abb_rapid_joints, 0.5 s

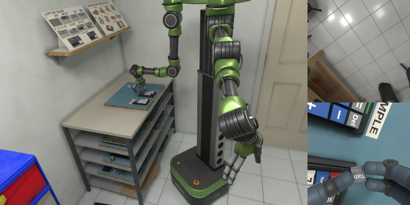R joints 48 -4 97 -16 -111 -24, 308 -514 68, 22 -25 -94, 87 -39 30, 11, tips 0 -14 129, 12 14 131, -12 14 131. L joints 50 78 3 -31 -107 -52, 468 760 334, 0 -1 -100, -100 0 0, 126, tips 0 75 145, 12 -74 147, -12 -74 147. Torso joints 810. Base. Camera 931 1069 906, -38 -78 -49, -87 48 -10
T_ROB_R: MoveAbsJ [48.0,-3.7,97.5,-15.9,-111.3,-23.6], vmax, fine, tool0;
T_ROB_R: g_MoveTo 11.5;
T_ROB_R: Set_thumb [0.0,-14.4,128.9];
T_ROB_R: Set_index [11.5,14.0,130.7];
T_ROB_R: Set_middle [-11.5,14.3,130.7];
T_ROB_L: MoveAbsJ [49.7,77.7,3.5,-30.8,-107.3,-52.1], vmax, fine, tool0;
T_ROB_L: g_MoveTo 126.1;
T_ROB_L: Set_thumb [0.0,75.2,145.4];
T_ROB_L: Set_index [11.5,-74.1,146.5];
T_ROB_L: Set_middle [-11.5,-74.1,146.5];
Set_torso [809.9];
Set_base [0.0,0.0,0.0];

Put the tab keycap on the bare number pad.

T_ROB_R: MoveAbsJ [48.7,-4.4,95.4,-39.7,-94.7,-80.9], vmax, fine, tool0;
T_ROB_R: g_MoveTo 0.0;
T_ROB_R: Set_thumb [0.0,-12.4,127.9];
T_ROB_R: Set_index [11.5,11.5,129.7];
T_ROB_R: Set_middle [-11.5,11.5,129.6];
Set_base [-0.1,-0.1,0.0];
